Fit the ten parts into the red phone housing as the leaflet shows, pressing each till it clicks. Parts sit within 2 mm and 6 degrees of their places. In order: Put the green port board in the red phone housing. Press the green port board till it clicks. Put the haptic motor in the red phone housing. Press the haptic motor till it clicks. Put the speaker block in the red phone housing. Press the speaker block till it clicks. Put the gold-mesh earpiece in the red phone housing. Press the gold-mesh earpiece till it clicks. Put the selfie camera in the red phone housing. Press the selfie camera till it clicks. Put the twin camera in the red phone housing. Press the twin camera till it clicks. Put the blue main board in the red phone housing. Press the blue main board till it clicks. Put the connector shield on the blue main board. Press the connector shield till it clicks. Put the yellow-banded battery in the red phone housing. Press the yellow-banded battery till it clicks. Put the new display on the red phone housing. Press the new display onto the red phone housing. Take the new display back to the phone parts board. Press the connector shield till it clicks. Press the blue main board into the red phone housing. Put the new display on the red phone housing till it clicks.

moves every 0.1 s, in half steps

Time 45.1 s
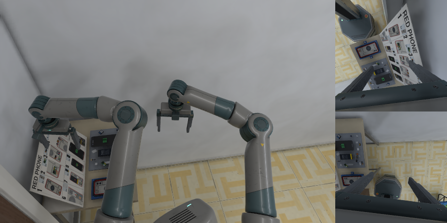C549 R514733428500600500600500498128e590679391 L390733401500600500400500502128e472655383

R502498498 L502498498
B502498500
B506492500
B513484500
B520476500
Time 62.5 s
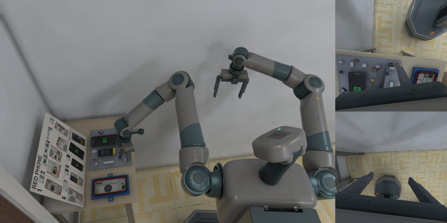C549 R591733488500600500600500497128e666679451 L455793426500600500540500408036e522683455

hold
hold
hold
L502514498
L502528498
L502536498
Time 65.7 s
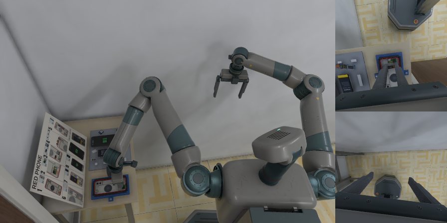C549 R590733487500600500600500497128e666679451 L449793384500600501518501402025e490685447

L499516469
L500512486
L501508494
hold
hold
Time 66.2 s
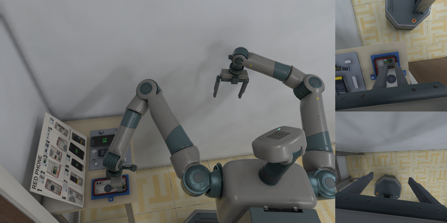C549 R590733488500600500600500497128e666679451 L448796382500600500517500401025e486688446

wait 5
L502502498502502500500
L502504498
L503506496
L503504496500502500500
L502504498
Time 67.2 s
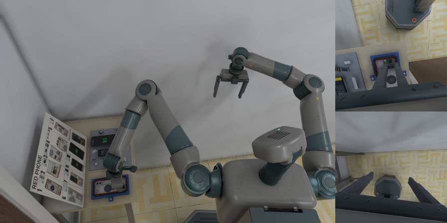C549 R590733488500600500600500497128e666679451 L449797382500600501516500401025e485689446

hold
hold
L500498498500500500510
L500498498500500500505
hold
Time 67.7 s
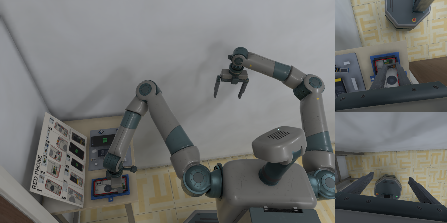C549 R590733488500600500600500497128e666679451 L449797382500600500515500401030e485689446

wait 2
L502496498
hold
L500494498
L496494497
L496496497502500500470
hold
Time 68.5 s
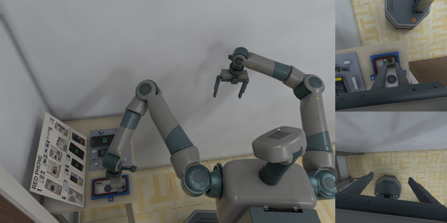C549 R590733488500600500600500497128e666679451 L448797382500600500515500401016e485689446

hold
hold
L502500498
L502506498
L502514498
L500518498
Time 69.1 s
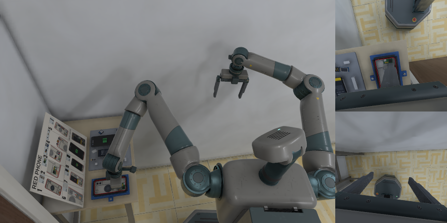C549 R591733488500600500600500497128e666679451 L448798382500600501515501401000e484690445

L500520498
L500526498
L500526498
hold
hold
hold
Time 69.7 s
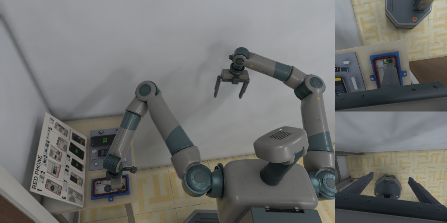C549 R591733487500600500600500497128e666679451 L448798382499600501515501401000e484690445

L500512498
L500498498
L500488498
L500480502500502500532
L496468513500512502500
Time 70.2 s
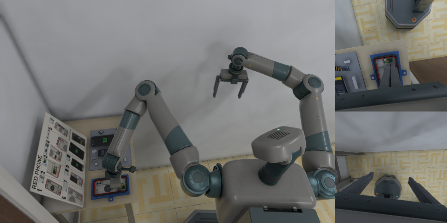C549 R590733488500600500600500497128e666680451 L447796382500600501515501401018e485689445

L491464531500524502500
L477470559500546502500
L463480583500564500500
L453488607500582500500e557496522
L446494623500592500500e553500521
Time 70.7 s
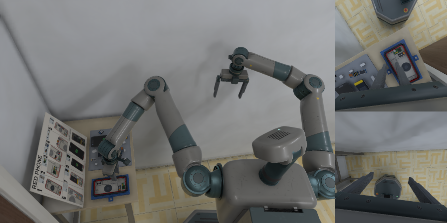C549 R590733488500600500600500497128e666679451 L441792397500600500474500403032e494686449

L445496630500600502500e548506518
L444496634500602502500e536510514
L442496634502602502500
L442496636502602500500
L442498636502602500500
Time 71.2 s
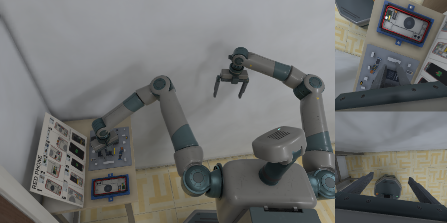C549 R590733488500600500600500497128e666679451 L428791426500600500415500447032e500688452

L444498636502602500500
L444498634502602502500
L442496634502602502500
L443496630502600502500
L445498626502596502500
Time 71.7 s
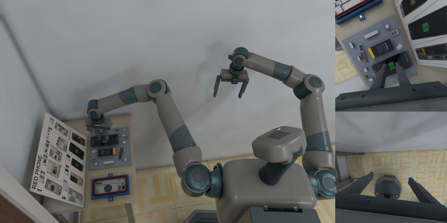C549 R590733488500600500600500497128e666679451 L416791455500600499402500518032e496693451

L452504609502584500500
L462510589502570500500
L473516560504548501500
L484520536504528501500
L491520515504514501500
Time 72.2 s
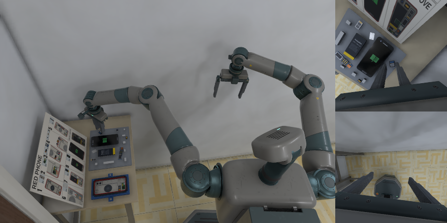C549 R590733488500600500600500497128e666679451 L409795470500600500417500556032e488700449

L497516504
hold
hold
hold
hold
hold
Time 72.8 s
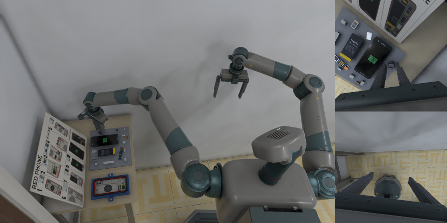C549 R590733488500600500600500497128e666679451 L409797471500600501418500558032e487702449

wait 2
L502506500
L502514500500500502500
L502518498
L502516498
L502510498
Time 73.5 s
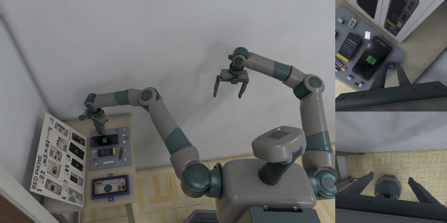C549 R590733488500600500600500497128e666679451 L409800471500600500418499558032e487704449

L502506498
hold
L502500498500500500485
hold
hold
hold
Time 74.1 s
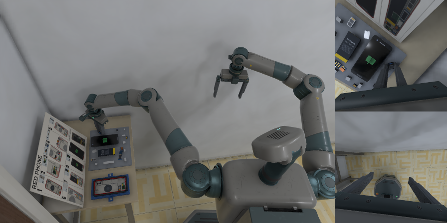C549 R590733488500600500600500497128e666679451 L409801471500600500418499558021e487705449

L501494496
L501486496e492492497
L503476496
L503470496500498500500
L505466495500496500500
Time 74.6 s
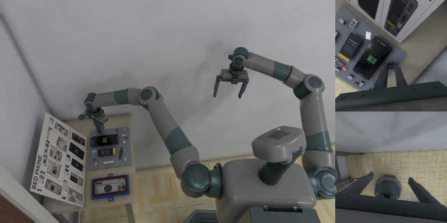C549 R590733488500600500600500497128e666679451 L409797471500600500418499557021e487702449

L509464483500488500500
L518462469500476500500
L530468446500456500500
L542476424500436500500
L552488401500418500500
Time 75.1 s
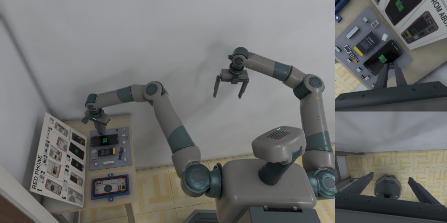C549 R590733488500600500600500497128e666679451 L414792462499600501405499532021e493695450

L558494388498406498500
L562498379498400498500
L564498377498398498500
L564498375498396498500
L564498375498396500500e526486504
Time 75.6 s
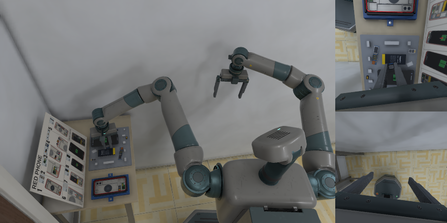C549 R590733488500600500600500497128e666679451 L426792437500600501408500461021e502690453

L564498375498396500500
L564498375498396500500
L564498377500396498500
L564498377500398498500
L562500379500398498500
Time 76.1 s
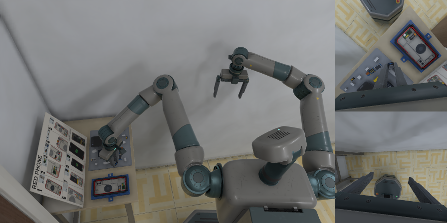C549 R590733488500600500600500497128e666679451 L440792411499600501460501408021e504687453

L559500382498402498500e475494492
L552504398498414498500e468496488
L545508417498432500500
L532512443500454500500
L521514463500472500500
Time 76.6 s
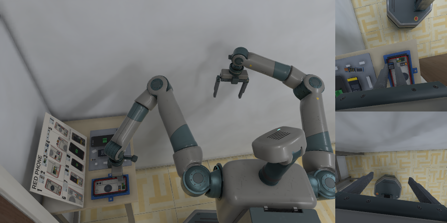C549 R590733487500600500600500497128e666679451 L449793393499600500512500401021e498686450

L511514482500486500500
L503512492
L503506496
hold
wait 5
L500502498
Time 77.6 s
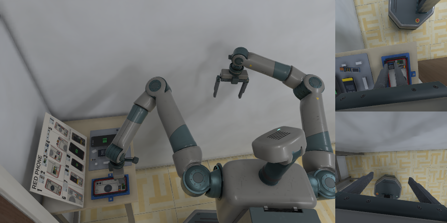C549 R590733488500600500600500497128e666679451 L450796392499600500516500401021e496688450

L499504496
L499506496
L499506496
L500504498
hold
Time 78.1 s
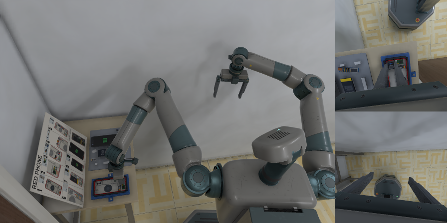C549 R590733488500600500600500497128e666679451 L449797392499600500516500401021e495690450

hold
L502498498500502500510
L502498498500502500505
hold
hold
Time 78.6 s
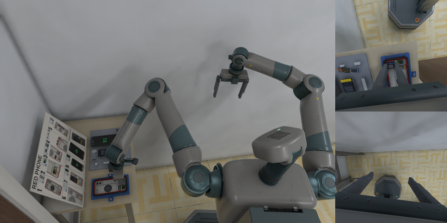C549 R590733488500600500600500497128e666679451 L449797392500600500515500401026e495690450

hold
L502496498
L502494498
hold
L504494499
hold
L502496498500498500474
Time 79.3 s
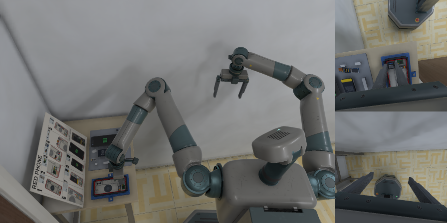C549 R590733488500600500600500497128e666679451 L449797392500600500515500401026e496689450

hold
hold
hold
L502502498
L502506498
L502514498
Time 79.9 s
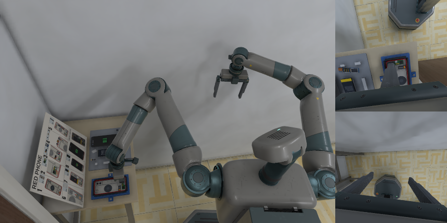C549 R590733488500600500600500497128e666679451 L449797392500600500516500401000e495690450

L502516498
L502520498
L502526498
L502526498
hold
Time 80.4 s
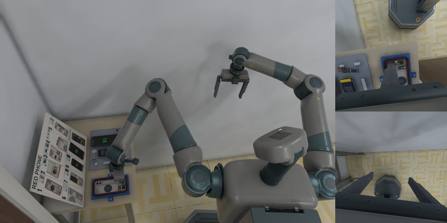C549 R591733487500600500600500497128e666679451 L449798392499600500516501401000e495691450

hold
hold
L502512498
L502498498
L502488498500502498500
L502480500500504498527
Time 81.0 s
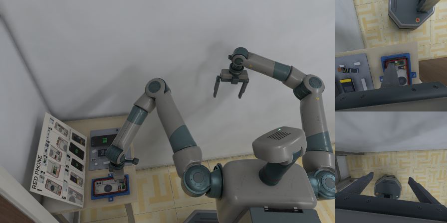C549 R590734488500600500600500497128e666680451 L449798392499600500516500401000e495690450

L503470507500512500500
L503464517500524500500
L503470531500544500500
L502480545500564500500
L502490559500582500500e554496516
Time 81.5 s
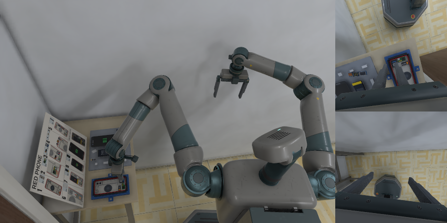C549 R591733487500600500600500497128e666679451 L450792397500600500493500400027e501686452

L502496569500594500500e558498516
L503498574500600500500
L503498576500602500500
L503498576500602500500
L503498576500602500500
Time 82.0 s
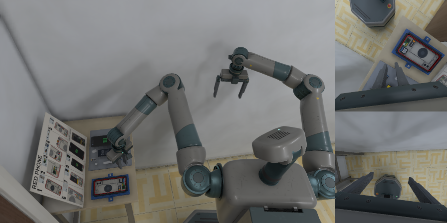C549 R590733488500600500600500497128e666679451 L450792412500600500430500429027e512687455

L503498576502602500500
L503498576502604500500e543500508
L503496574502604500500e536496504
L503496576502602500500
L501498575502602500500
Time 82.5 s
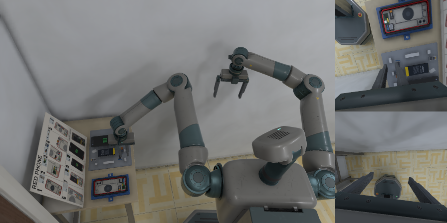C549 R590733488500600500600500497128e666679451 L450792428500600500400500497027e521687456

L501498575500602502500
L503498576500602502500
L503496576502602502500
L503496576502602500500e514498500
L503496576502602500500e510496500
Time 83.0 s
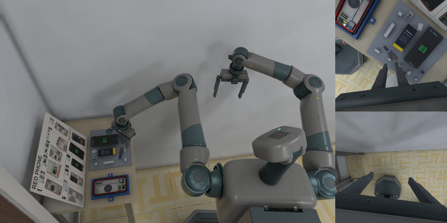C549 R590733488500600500600500497128e666679451 L450792445500600500425500566027e526688457

L501498573500602500500e506496499
L502500571500598500500e506504501
L501504561500584500500
L504510549502568500500
L502518533502548500500
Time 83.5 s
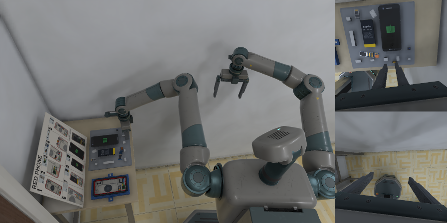C549 R590733488500600500600500497128e666679451 L450793459500600499481501598027e527688457

L502520521502530500500
L501520508
L502516502
hold
hold
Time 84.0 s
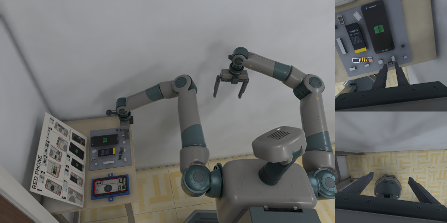C549 R590733488500600500600500497128e666679451 L450797462500600500495500600027e526690457

hold
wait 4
L503506496
L503514494
L503518494
L501516496
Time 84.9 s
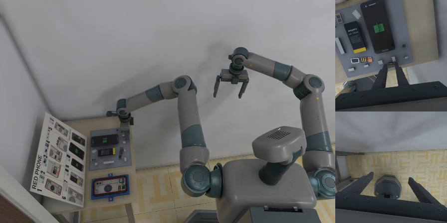C549 R590733488500600500600500497128e666679451 L450799461500600500494500600027e526692457

L502510498
L502506498
hold
L502500498500500500485
hold
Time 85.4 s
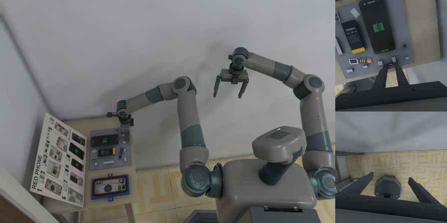C549 R590733488500600500600500497128e666679451 L450801461500600500494500600019e525693458

hold
hold
L502496498
L502486498
L500476498
L501470496
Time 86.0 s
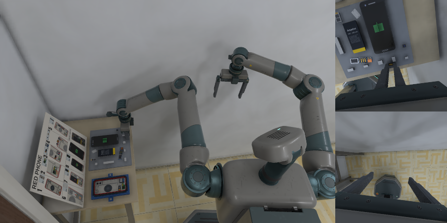C549 R590733488500600500600500497128e666679451 L450799461500600500494500600016e526692457

L499468494
L495464481
L488462463
L479468435500498500500
L469478411500496500500
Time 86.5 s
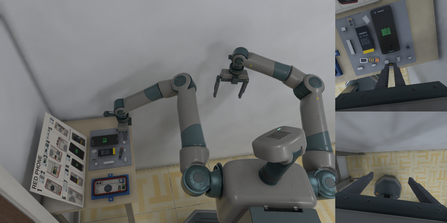C549 R590733488500600500600500497128e666679451 L448792455500600500494500600016e525687456

L459488387e443482490
L453494372500494500500e427482485
L451496363e416484481
L450498359498494500500e410490478
L450498357498494500500
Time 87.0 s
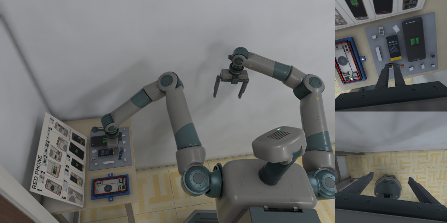C549 R590733488500600500600500497128e666679451 L437792428500600501490500600016e509683453

L450498359
L450498359500494502500
L450498357
L451498360500494502500
L452498366
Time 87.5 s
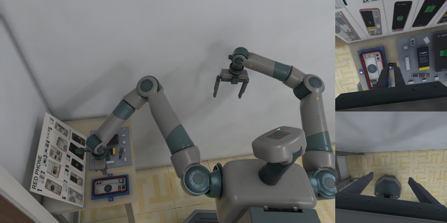C549 R590733488500600500600500497128e666679451 L427792399500600501486499599016e487682445

L458502383498496500500
L466508405498496500500
L477512433
L489514459
L496512479
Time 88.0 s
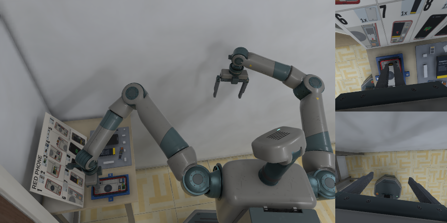C549 R590733488500600500600500497128e666680451 L421794383500600500484500599016e472685436

L499510492
L501506496
hold
hold
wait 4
L502502500
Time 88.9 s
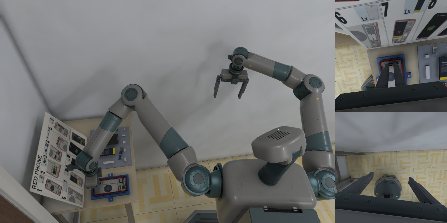C549 R590733488500600500600500497128e666679451 L420796382500600500484500599016e470686436

L502508500502498500500
L502510500
L502508500
L502506498
hold
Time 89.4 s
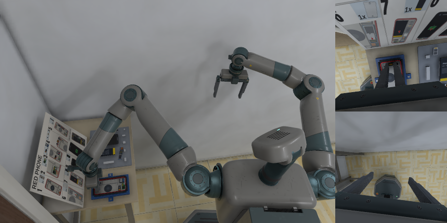C549 R590733488500600500600500497128e666679451 L420798382500600500483500599016e470687436

L502500498
L502498498500500500510
L502498498500500500505
hold
hold
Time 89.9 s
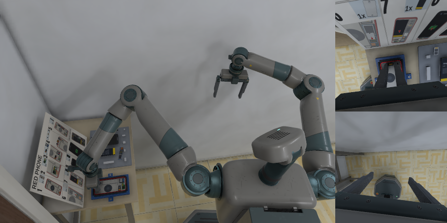C549 R590733488500600500600500497128e666679451 L421798382500600500483500599021e470687436

hold
L502492498
L502490498
L500488498
L498492498
hold
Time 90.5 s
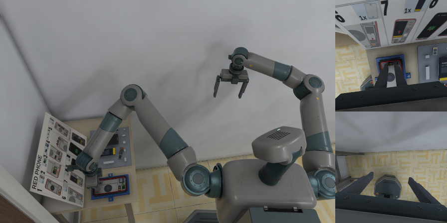C549 R590733488500600500600500497128e666679451 L420797382500600500483500599021e470686436

L499498496
hold
L500498498500500500479
hold
hold
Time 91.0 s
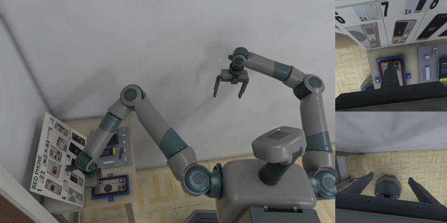C549 R590733488500600500600500497128e666679451 L420797382500600500483500599000e470687435

hold
L502500498
L502506498
L503512496
L501518496
L500520498
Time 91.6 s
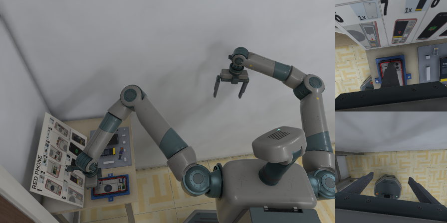C549 R591733488500600500600500497128e666679451 L420798382500600500483500599000e469687435

L500524498
L502524498
L502524498
hold
hold
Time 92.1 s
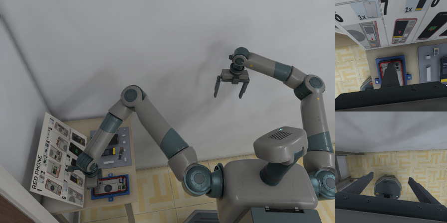C549 R591733487500600500600500497128e666680451 L420798382499600500484500599000e469688435

L502510498e500498500
L502496498
L502486498
L502478502500498500521
L505468517
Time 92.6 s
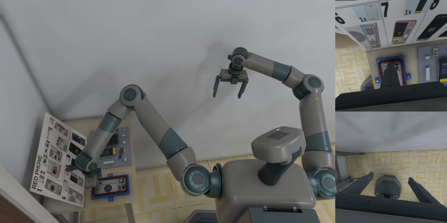C549 R590733488500600500600500497128e666680451 L420796382500600500483500599015e470686435

L510462538500500500500
L514468569
L517480598
L520490627
L521496646
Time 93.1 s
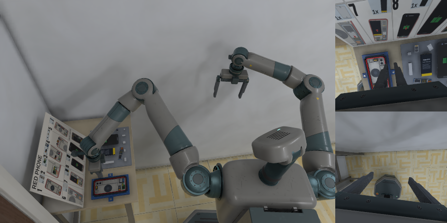C549 R590733488500600500600500497128e666679451 L422792401500600500483500599021e482683442

L526496655
L527498659
L527498661
L525498659
L525498659e567522526
